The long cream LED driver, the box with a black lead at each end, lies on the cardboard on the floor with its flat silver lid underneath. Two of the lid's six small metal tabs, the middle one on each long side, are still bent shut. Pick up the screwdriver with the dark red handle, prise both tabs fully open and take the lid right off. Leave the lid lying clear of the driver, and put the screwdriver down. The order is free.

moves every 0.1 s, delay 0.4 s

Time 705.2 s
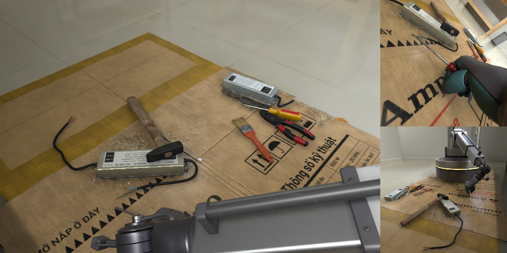C543 R483652327500600498527502596000t517557607i517534570m505529574r492526569l481527564e501590298

Ri501503503l503507502
Rl503507502
Rt500499501l504505500
Ri501502501l504502498
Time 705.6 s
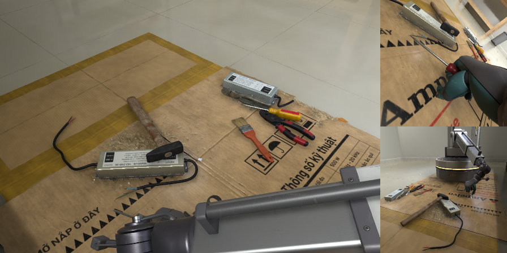C543 R483652327500600498527502596000t516531619i518529571m506529575r491526569l480526565e501590298

Rl503496496
Rl503494498
Rl502494497
Ri500497503m500503512r499503512l504501506
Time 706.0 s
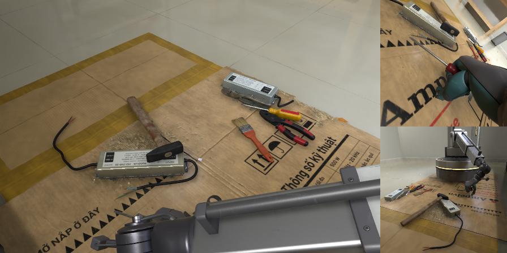C543 R483652327500600498527502596000t516529621i519531573m506529575r492526569l481533566e501590298

Ri500494499m500505513r499505514l503506511
Ri501493497m500504512r499505513l504507511
Ri501493497m500503509r499503509l501507511
Ri501495499m500501507r500501506l500503508
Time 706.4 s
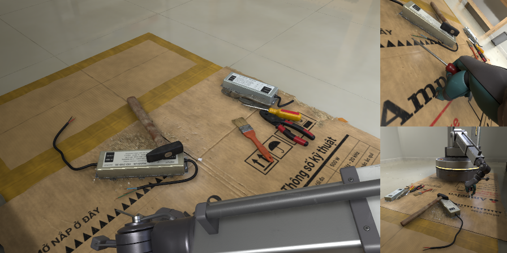C543 R483652327500600498527502596000t516529621i520533574m506529575r492526569l482527564e501590298

Ri500498504m500501507r500500505l499501506
Ri499502509m500501506r500500505l500500504
Rt498502500i499506513m500501506r500500505l500500504
Ri499507514m500502506r500500505l500501504
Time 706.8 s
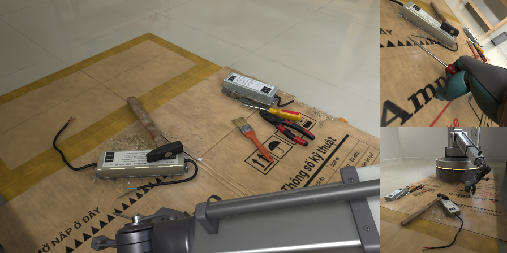C543 R483652327500600498527502596000t516528621i520525574m506533590r491532588l485534577e501590298

Ri500509513m500502506r500501505l499501504
Rt500500501i501507510m500502506r500502505l499501505
Ri501502506m500502506r500502505l499501504
Ri501494499l499501504
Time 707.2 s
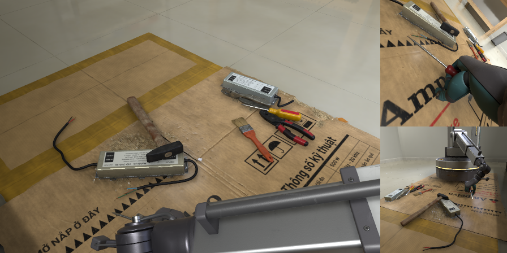C543 R483652327500600498527502596000t515528621i519528585m506534598r491533595l484534582e501590298

Ri500495500m500502503r499502504l499501504
Ri500500504m499509509r498509509l499500503
Rt500500499i500506507r498510508l499500503
Ri500510510m499508507r499509507l499501503
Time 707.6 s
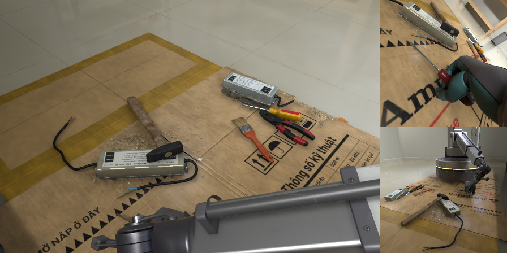C543 R483652327500600498527502596000t515528622i520535597m506537606r491535601l483535588e501590298

Ri501512510m500506506r499506505l499502504
Ri501509508m500505505r500504504l499503504
Ri501502504m500504504r500504504l499503504
Rr500504504l500503503
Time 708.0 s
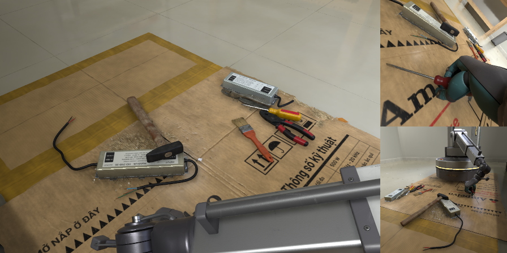C543 R483652327500600498527502596000t515528622i520535601m505545614r489543610l481536592e501590298

Ri500499502l499503503
Ri500501503l498502503
Ri500502503l499502503
Ri500503503l498502503
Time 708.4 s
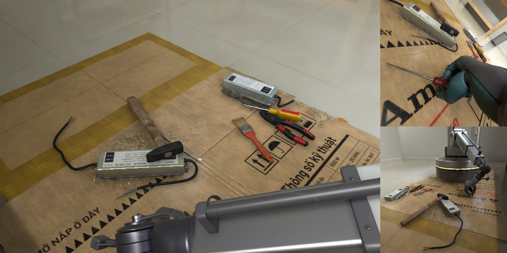C543 R483652327500600498527502596005t515528622i521544611m505551620r489549615l480540597e501590298

Ri500504503l498504503
Ri500504503l497507503
Ri500505503l498508503
Ri500504503l499506503
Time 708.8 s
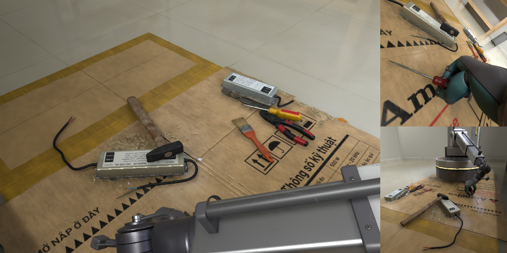C543 R483652327500600498527502596006t515528622i521545614m505551620r488551618l478543601e501591298

R500501500t500500501i500504503
Rl499503501
Ri500501500
R500502500t499499501l499501500
